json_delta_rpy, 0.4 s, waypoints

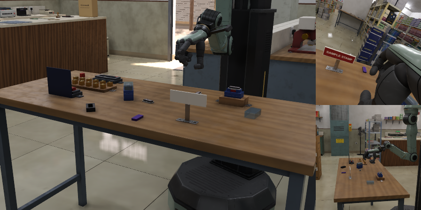R 485 195 139, 32 22 -92, 94 1 33, 24, tips 22 26 129, 22 87 131, 8 52 89, -13 48 80. Base. Camera 1446 1113 403, -63 -72 -29, -75 66 1

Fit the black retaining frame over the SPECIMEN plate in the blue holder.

{"arm": {"position": {"x": 122.3, "y": -86.3, "z": -0.7}, "rotation": {"roll": -0.2, "pitch": -5.0, "yaw": -13.6}, "thumb": {"thumb_x": 0.0, "thumb_y": -0.3, "thumb_z": 0.9}, "index": {"index_x": -0.1, "index_y": 0.0, "index_z": -0.1}, "middle": {"middle_x": 0.0, "middle_y": 0.4, "middle_z": -0.4}, "ring": {"ring_x": 0.0, "ring_y": -0.1, "ring_z": -0.6}}, "base": {"forward": 0.2, "left": 0.0, "turn_left": 0.0}}
